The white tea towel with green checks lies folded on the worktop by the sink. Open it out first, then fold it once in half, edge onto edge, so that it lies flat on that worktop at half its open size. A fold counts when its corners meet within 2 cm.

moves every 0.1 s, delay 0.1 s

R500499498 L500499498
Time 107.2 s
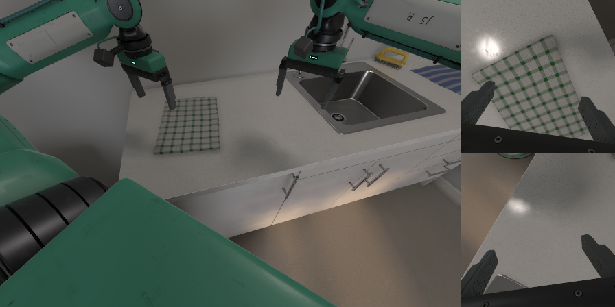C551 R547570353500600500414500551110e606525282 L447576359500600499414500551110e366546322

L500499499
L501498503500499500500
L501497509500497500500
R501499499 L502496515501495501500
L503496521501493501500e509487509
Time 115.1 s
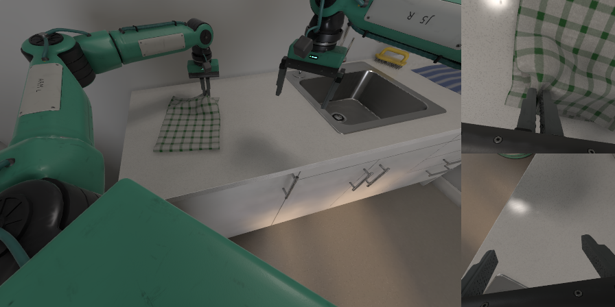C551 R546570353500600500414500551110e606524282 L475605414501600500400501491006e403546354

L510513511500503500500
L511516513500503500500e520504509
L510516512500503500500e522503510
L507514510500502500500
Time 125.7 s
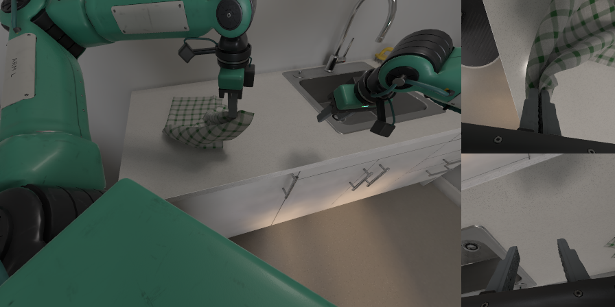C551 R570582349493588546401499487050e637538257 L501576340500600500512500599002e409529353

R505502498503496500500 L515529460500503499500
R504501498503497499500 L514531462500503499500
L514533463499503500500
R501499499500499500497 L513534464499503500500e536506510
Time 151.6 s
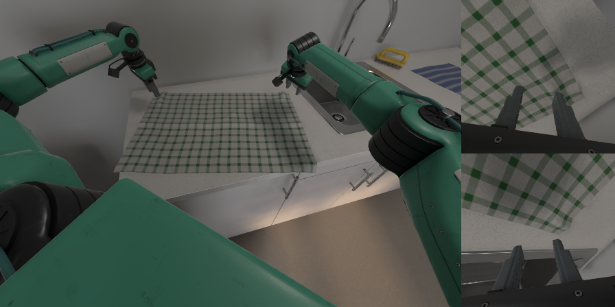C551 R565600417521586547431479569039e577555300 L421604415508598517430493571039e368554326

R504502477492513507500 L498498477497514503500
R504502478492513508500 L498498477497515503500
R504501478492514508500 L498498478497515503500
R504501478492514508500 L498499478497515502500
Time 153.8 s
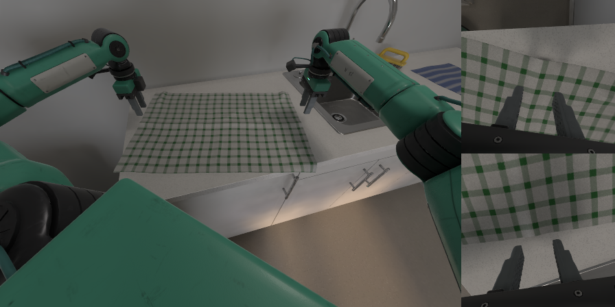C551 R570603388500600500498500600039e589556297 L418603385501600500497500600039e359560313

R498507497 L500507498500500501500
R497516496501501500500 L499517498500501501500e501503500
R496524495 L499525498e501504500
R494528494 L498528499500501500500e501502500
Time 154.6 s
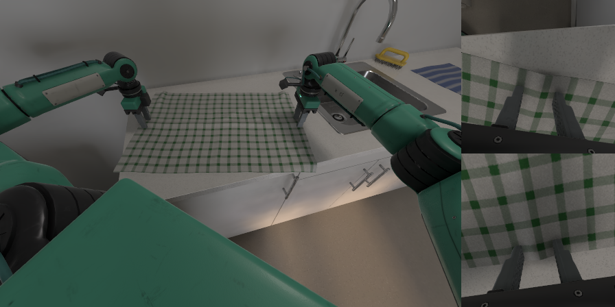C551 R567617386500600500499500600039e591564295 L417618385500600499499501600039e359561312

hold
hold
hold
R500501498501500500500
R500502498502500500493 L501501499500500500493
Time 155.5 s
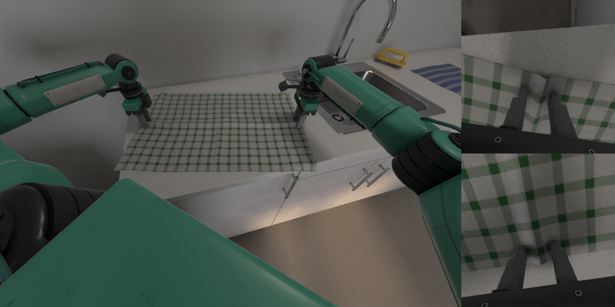C551 R567619386500600502499498600032e592565296 L417620385500600500500500600027e359561313

R500502500500500501493
L500501499500500500493
R500502499501499500493
L500501499500500500495
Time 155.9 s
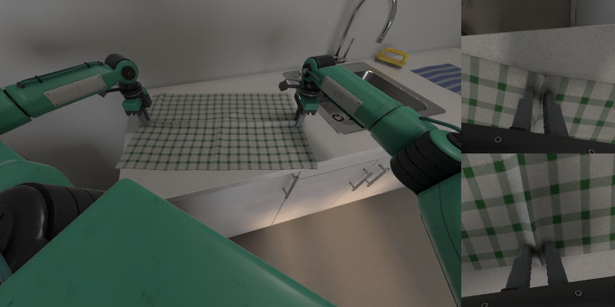C551 R567619386500600501500499600018e591565296 L417620385500600500500500600014e359561313

R501502499500500500496
L500501499500500500497
R500502499501500500497
L500501498500500500497
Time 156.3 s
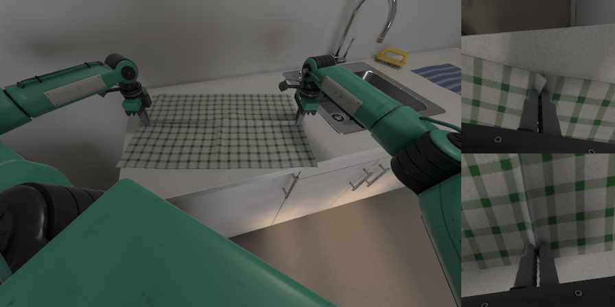C551 R567619386500600501499499600005e592565296 L417620385500600500500500600003e359561313

hold
hold
L500501499499500500504
R500502499500500500504
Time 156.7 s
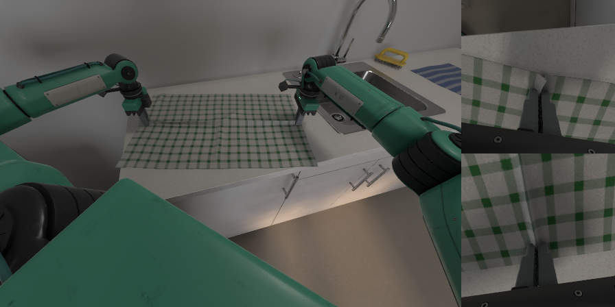C551 R567619386500600502499498600003e592565295 L417620385500600500500500600002e359561313

hold
hold
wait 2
R501492502503500501500 L500490502502499500500
R502480506507500501500 L500478506504500500500
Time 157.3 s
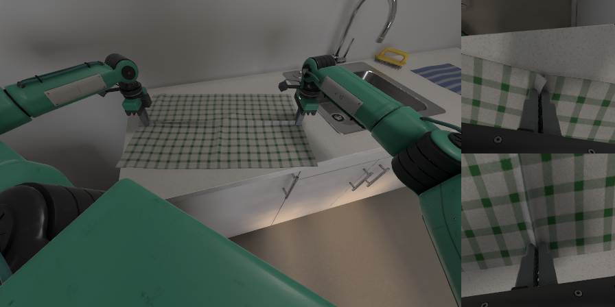C551 R567619386500600502499498600003e592565296 L417620385500600499500501600002e359561313

R502466509511500500500 L501465509506500500500
R502456511513500500500 L502456512507500500500
R503453513514500501500e509484496 L501453513508500500500
R504455516515500501500e507488497 L501454515508500500500
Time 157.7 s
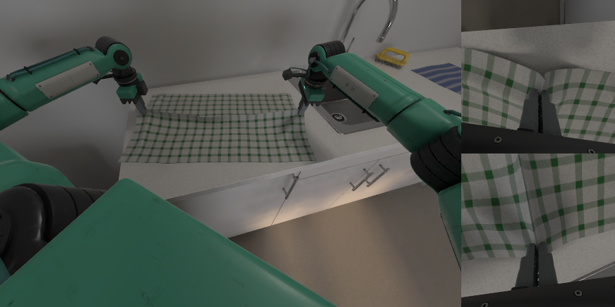C551 R568606391500599516499484599003e597559293 L417606389500600507499493600002e359561313

R503457518515500500500 L501456518508500501500
R504457520515500500500 L501457522508500501500
R505459524516501500500 L501459525509500500500
R505462527516501501500 L502461528509500500500
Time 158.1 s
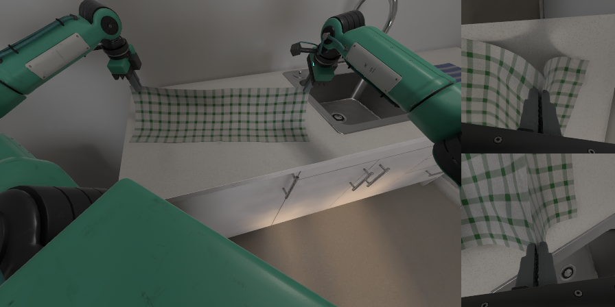C551 R569586399499592538499462592003e600553292 L417587398499598519500481598002e362557317

R505464531516500501500 L502464531509500500500
R506466533516500500500 L501466534509500500500
R505468534516500500500 L501468535509500500500
R506469534516500500500 L501470534509500501500e516481518
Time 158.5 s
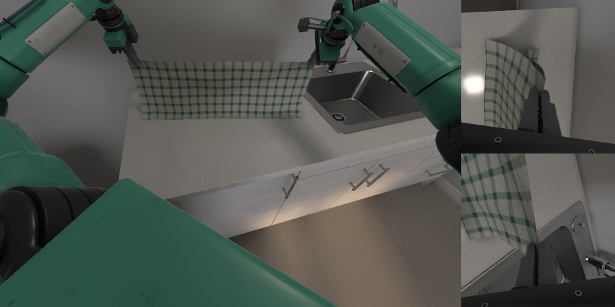C551 R572570413499581559500441581003e596547293 L418571413500595532500468595002e367551324

R505475528513501500500 L502474529508500501500e513482513
R504482520510501500500 L501479521506500500500e511488511
R503489509506500499500 L500489510
hold
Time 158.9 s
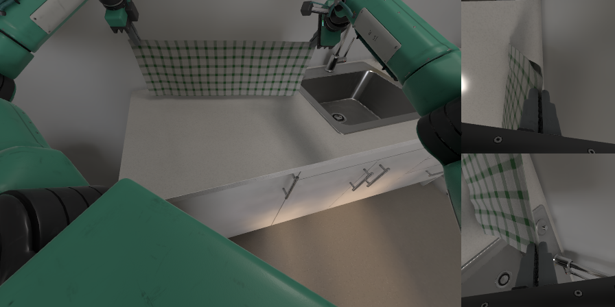C551 R573560426499568573501427568003e587544296 L419560426500591541500459591002e372545330

hold
hold
hold
hold
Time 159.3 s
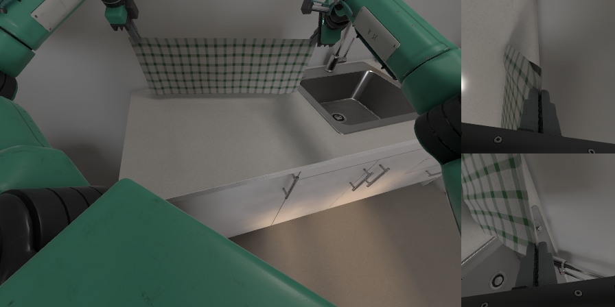C551 R574559427499567574500426567003e587544296 L419559427500591542500458591002e373545331

hold
hold
hold
hold
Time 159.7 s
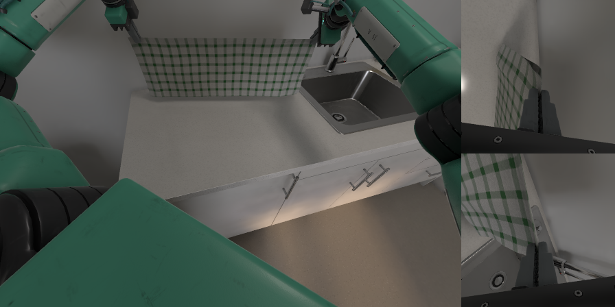C551 R574559427499567574500426567003e587544296 L419559427500591542500458591002e373545330

hold
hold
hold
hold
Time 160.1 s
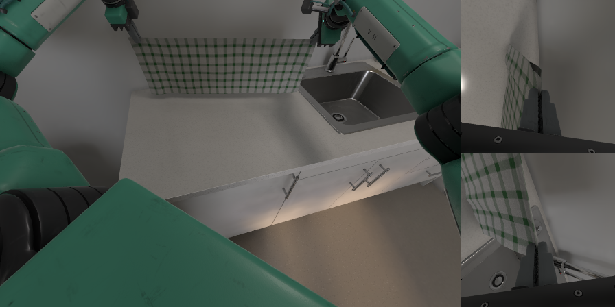C551 R574559427499567574500426567003e587544296 L419559427500591542500458591002e373545330

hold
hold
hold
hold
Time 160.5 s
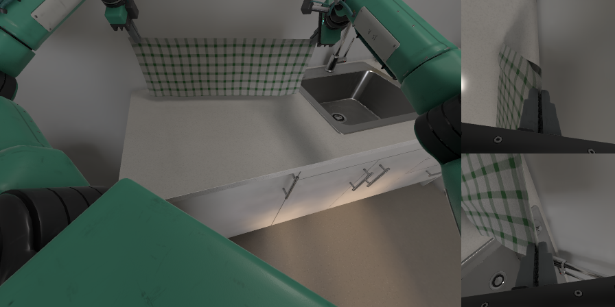C551 R574559427499567574500426567003e587544296 L419559427500591542500458591002e373545330

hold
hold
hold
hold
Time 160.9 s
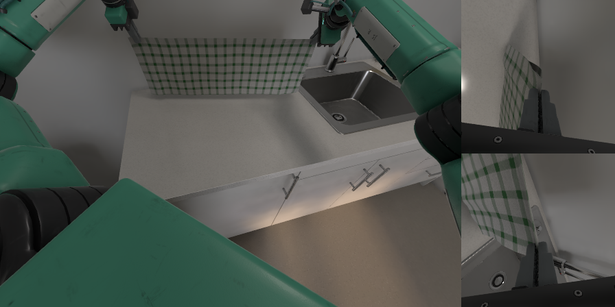C551 R574559427499567574500426567003e587544296 L419559427500591542500458591002e373545330

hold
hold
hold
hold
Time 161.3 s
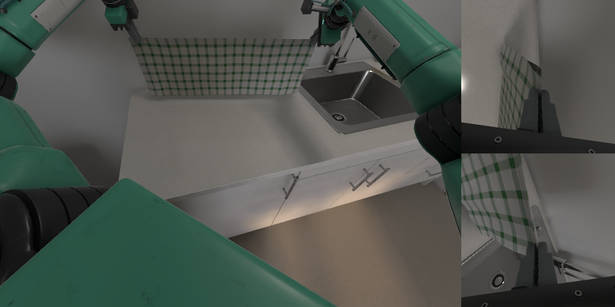C551 R574559427499567574500426567003e587544296 L419559427500591542500458591002e373545330

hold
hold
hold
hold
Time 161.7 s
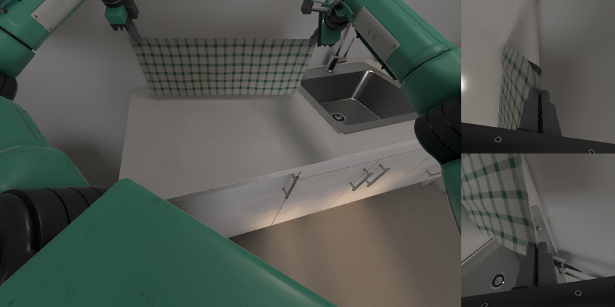C551 R574559427499567574500426567003e587544296 L419559427500591542500458591002e373545330

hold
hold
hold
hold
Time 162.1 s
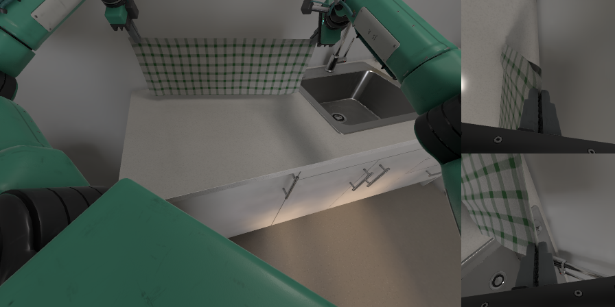C551 R574559427499567574500426567003e587544296 L419559427500591542500458591002e373545330

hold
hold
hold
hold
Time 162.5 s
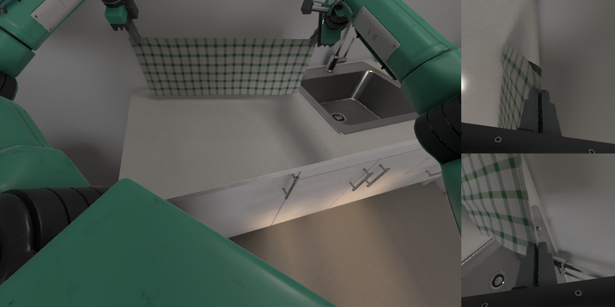C551 R574559427499567574500426567003e587544296 L419560427500591542500458591002e373545330

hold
R501504489 L499504490
R501510479499501500500 L499509481
R502514469498501500500 L500512470501500500500
R502515462497501500500 L499515463
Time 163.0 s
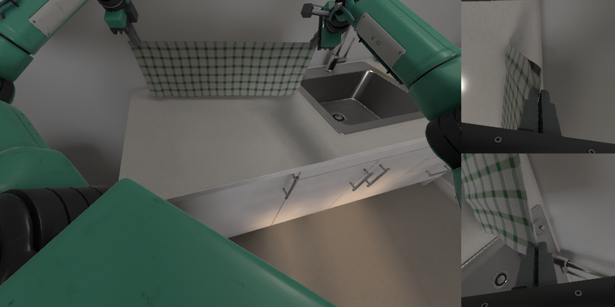C551 R574561423500567574500426567003e594546293 L418562423500591542500458591002e371547328

R501517458496500501500 L499516460
R501517459496500500500 L499517460
R502519461497500500500 L500519461
R501522462497500500500 L500521462
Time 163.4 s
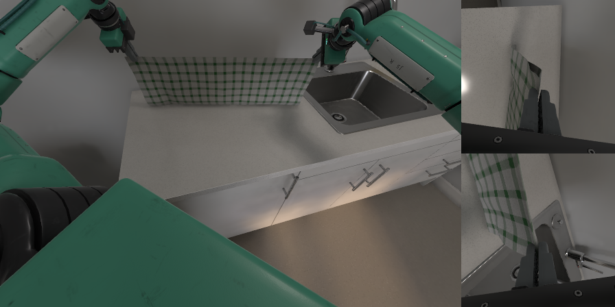C551 R573568407500570571501429570003e611550285 L418569408500590543500457590002e363556319

R501525465497500500500 L500524465500500501500
R502527467497500500500 L500527467501500501500e489521476
R502529468 L500529468501500500500
R501529468498501500500 L501529468502500500500
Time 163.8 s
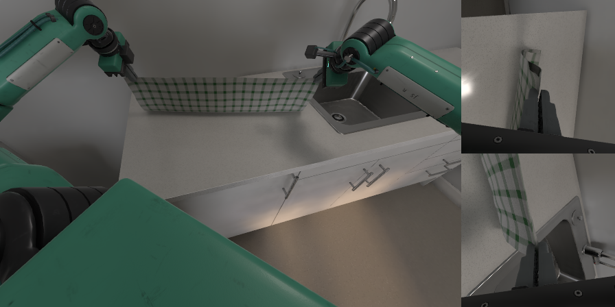C551 R573579393500572569500431572003e622556277 L418579393499590544500456590002e357564308

R501529468497501500500 L501529468
R501529468 L501528468501500500500
R501530468498500500500 L501528469501500500500e493518471
R501529468498500500500 L501529468501500500500e495517471
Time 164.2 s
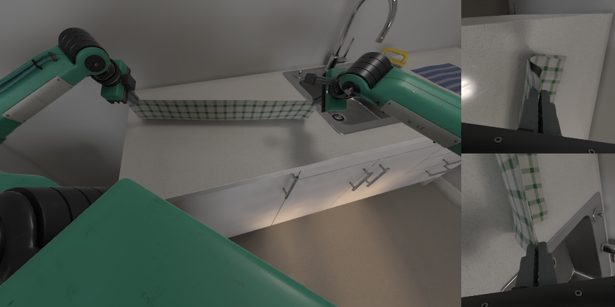C551 R573590382500574567501433574003e629562270 L419591382500589546500454589002e353572296

R501529468498500500500 L500529469502500500500e496514469
R501529468498500500500 L500528469e496514467
R501529468497500500500 L501528469501500500500e498512468
R501528470 L501527470501500500500e499510468
